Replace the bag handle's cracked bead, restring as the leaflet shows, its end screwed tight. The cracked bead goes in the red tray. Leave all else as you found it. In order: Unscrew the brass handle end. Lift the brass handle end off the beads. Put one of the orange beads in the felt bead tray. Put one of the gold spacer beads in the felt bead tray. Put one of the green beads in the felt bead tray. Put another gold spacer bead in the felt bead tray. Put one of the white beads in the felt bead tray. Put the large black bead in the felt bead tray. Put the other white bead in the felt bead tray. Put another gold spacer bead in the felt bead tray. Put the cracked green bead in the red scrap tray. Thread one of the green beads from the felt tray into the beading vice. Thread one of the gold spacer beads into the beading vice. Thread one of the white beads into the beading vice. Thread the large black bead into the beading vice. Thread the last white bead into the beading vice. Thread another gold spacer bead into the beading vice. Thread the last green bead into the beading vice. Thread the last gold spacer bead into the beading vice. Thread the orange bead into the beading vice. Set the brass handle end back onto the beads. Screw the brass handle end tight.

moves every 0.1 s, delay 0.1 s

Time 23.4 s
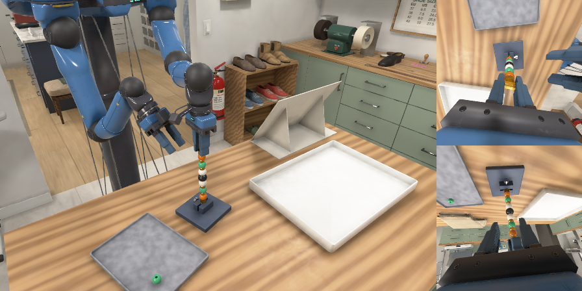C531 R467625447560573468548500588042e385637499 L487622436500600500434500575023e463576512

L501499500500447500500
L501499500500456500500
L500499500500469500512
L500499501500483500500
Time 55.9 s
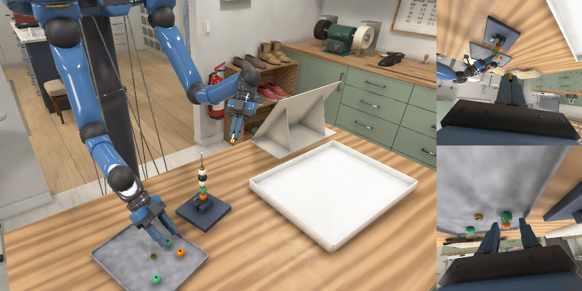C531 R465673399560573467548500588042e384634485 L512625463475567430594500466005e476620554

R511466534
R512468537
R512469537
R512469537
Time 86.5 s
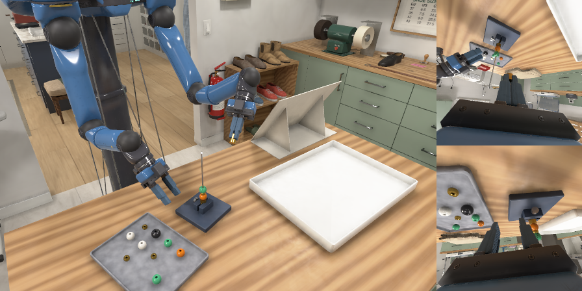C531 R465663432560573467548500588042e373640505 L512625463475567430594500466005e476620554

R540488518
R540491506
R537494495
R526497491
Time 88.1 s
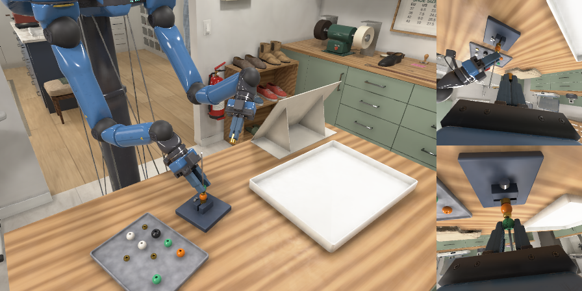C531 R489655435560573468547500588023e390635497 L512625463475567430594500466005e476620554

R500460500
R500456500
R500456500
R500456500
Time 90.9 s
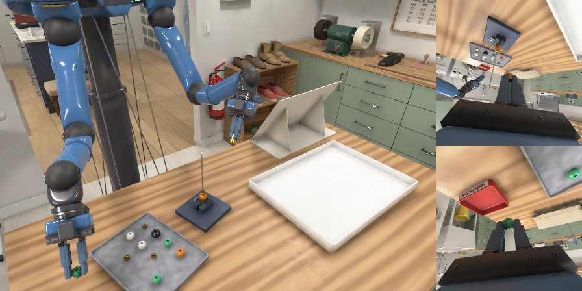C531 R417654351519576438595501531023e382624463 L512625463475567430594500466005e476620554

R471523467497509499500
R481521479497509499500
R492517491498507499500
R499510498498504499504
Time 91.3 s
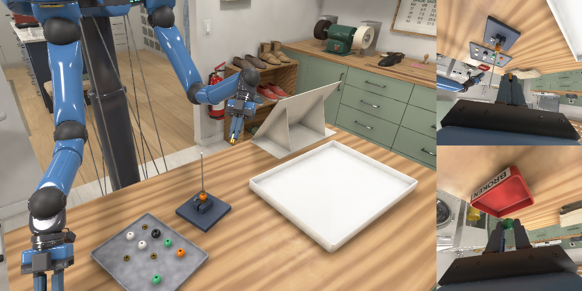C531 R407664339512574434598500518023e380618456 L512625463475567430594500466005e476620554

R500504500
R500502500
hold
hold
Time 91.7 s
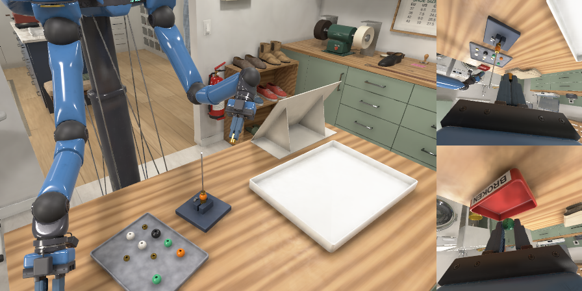C531 R407667338511573432599500516023e380618455 L512625463475567430594500466005e476620554

R499510502
R499520503
R499524503
R499522502
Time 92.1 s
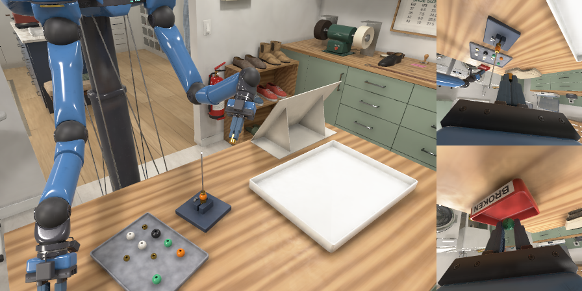C531 R406673339511573432599500516023e380618455 L512625463475567430594500466005e476620554

R500516501
R500509500501500500515
R500504500
hold
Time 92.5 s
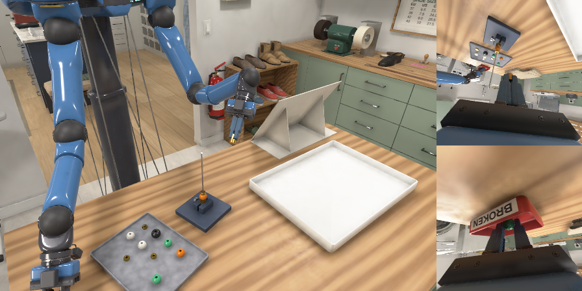C531 R406679339511573433599500516023e380617454 L512625463475567430594500466005e476620554

R500500501
hold
hold
hold
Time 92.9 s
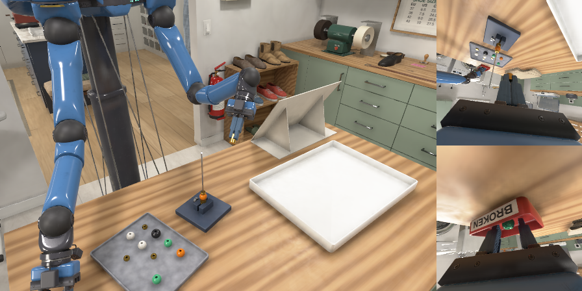C531 R406679339511573433599500516038e380617454 L512625463475567430594500466005e476620554

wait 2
R500485500499500500504
R502473501500499501500
R513480508502493501500
R526493514503487501500
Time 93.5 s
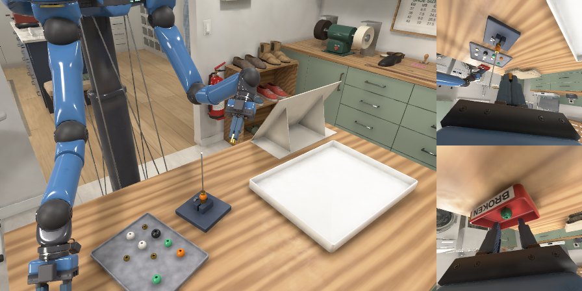C531 R407672340512574433598500518038e380618455 L512625463475567430594500466005e476620554

R537499520504483502500
R545499523504480502500
R548500525503478501500
R548499526502478499500
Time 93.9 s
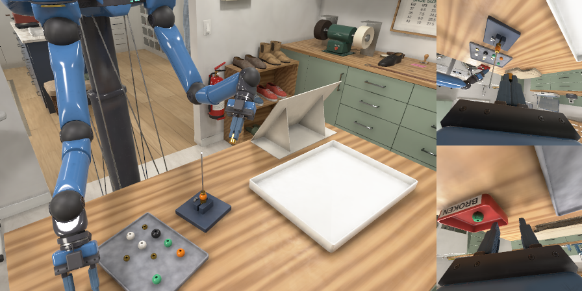C531 R425672349527578443590501544042e383620458 L512625463475567430594500466005e476620554

R548498526501477499500
R548497525500477498500
R547497525499478497500
R544498524498479497500
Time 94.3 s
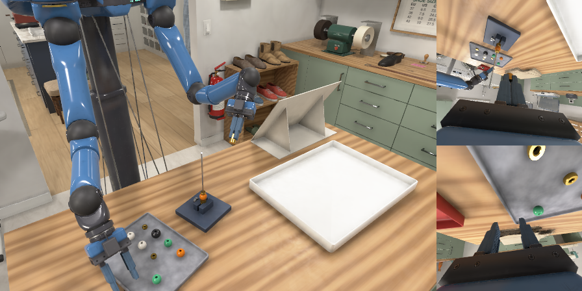C531 R446671361546577456569500572042e387620460 L512625463475567430594500466005e476620554

R533498518497482497500
R521498512497485497500
R511499507498490497500
R505500503
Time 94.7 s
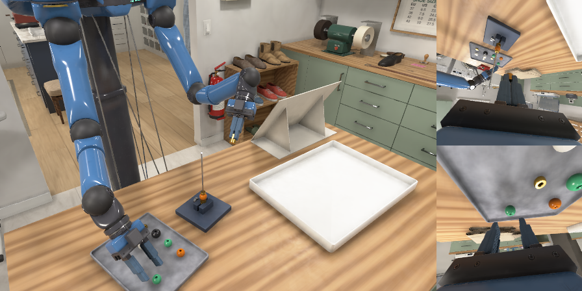C531 R459670368559574467549501587042e390619460 L512625463475567430594500466005e476620554

hold
R501499501
hold
hold
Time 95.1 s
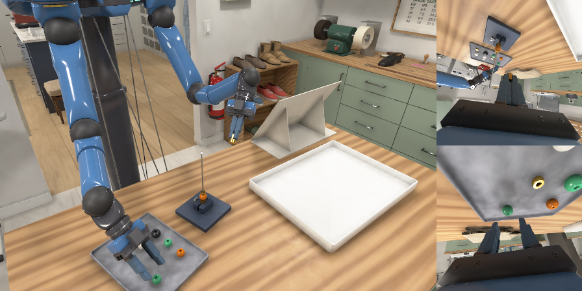C531 R460670369560573467548500588042e390618460 L512625463475567430594500466005e476620554

hold
R503511498
R507521497
R506519497
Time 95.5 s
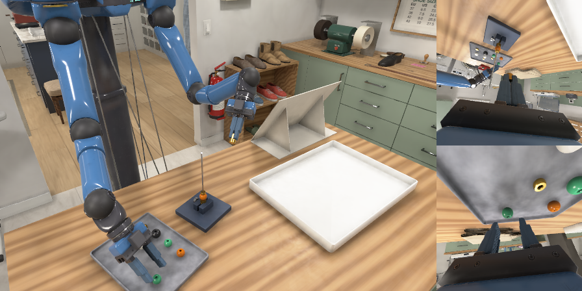C531 R461674368560573467548500588042e391618459 L512625463475567430594500466005e476620554

R502513499500501501476
R500507500
R500503500500500500500
hold
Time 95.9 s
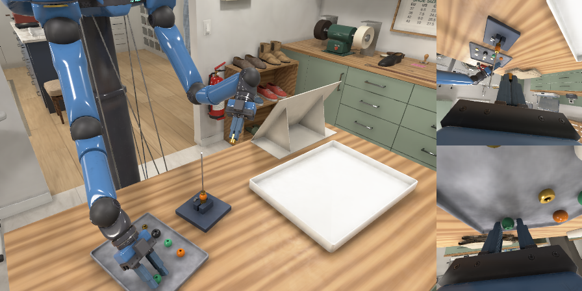C531 R462679368559573467548500588026e393615456 L512625463475567430594500466005e476620554

hold
hold
R500500500500500500492
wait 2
R500486503
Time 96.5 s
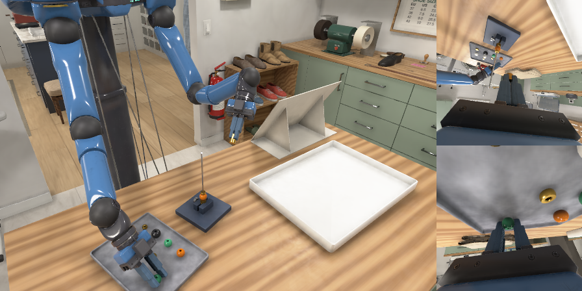C531 R462679368560573467548500588023e393614456 L512625463475567430594500466005e476620554

R502472506
R507464516
R511461525
R513462532
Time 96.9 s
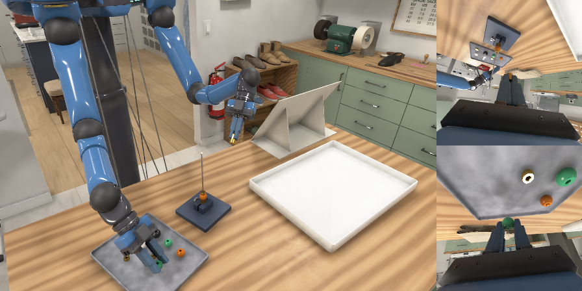C531 R464667372559573467548500588023e392619461 L512625463475567430594500466005e476620554

R514464534
R515465534
R516464534
R515465534
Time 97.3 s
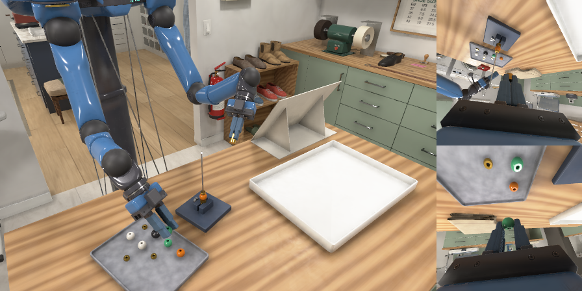C531 R470651387559573467548501588023e392625471 L512625463475567430594500466005e476620554

R515465535
R515464535
R515464535
R515465534
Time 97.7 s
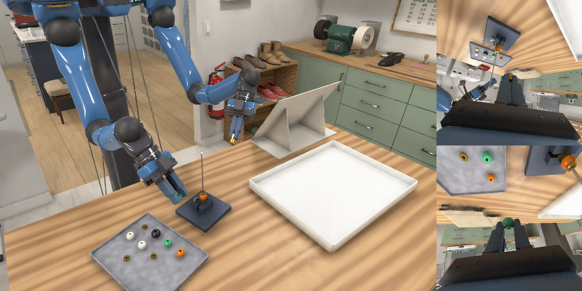C531 R476635402560573467548501588023e395627477 L512625463475567430594500466005e476620554

R516465534
R516465535
R515467536
R516474539
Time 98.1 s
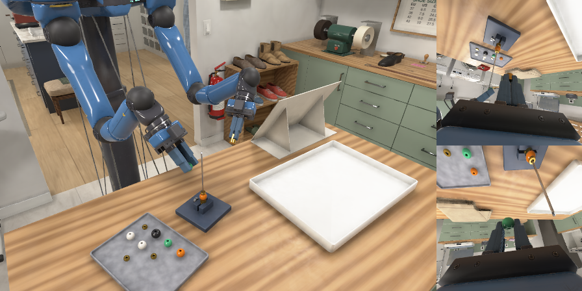C531 R482619418560573467548500588023e400626480 L512625463475567430594500466005e476620554

R517483540
R514492533
R510499523
R505504512
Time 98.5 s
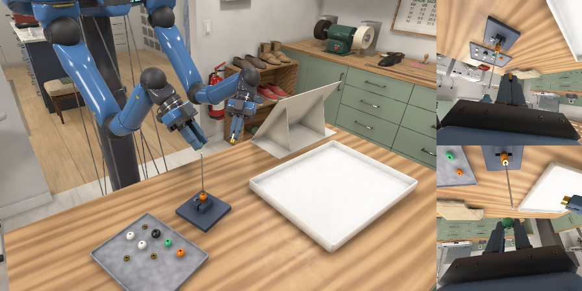C531 R489613433560573467548501588023e406626485 L512625463475567430594500466005e476620554

R501507503
R499507499
R499505500
R500503501
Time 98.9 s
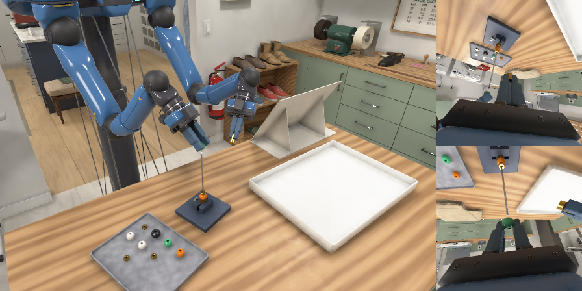C531 R489616435560573467548500588023e405627487 L512625463475567430594500466005e476620554

R500502501
R500501500
hold
hold
hold
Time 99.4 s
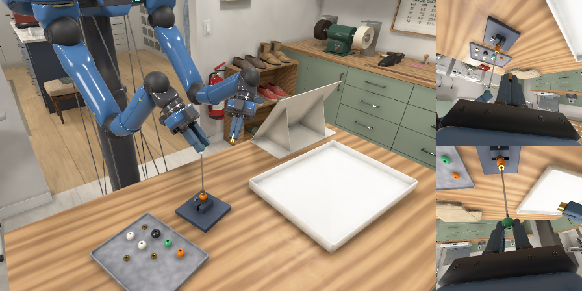C531 R489617435560573467548500588023e404627487 L512625463475567430594500466005e476620554

R501501500
R502502499
R501505499
R500510500
R499520501
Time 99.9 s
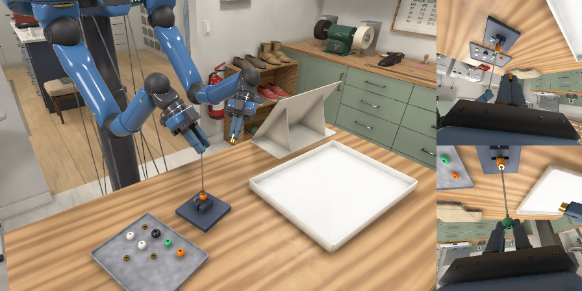C531 R490618435560573467548500588023e404627487 L512625463475567430594500466005e476620554

R499528500
R500536500
R500541500
R499543500
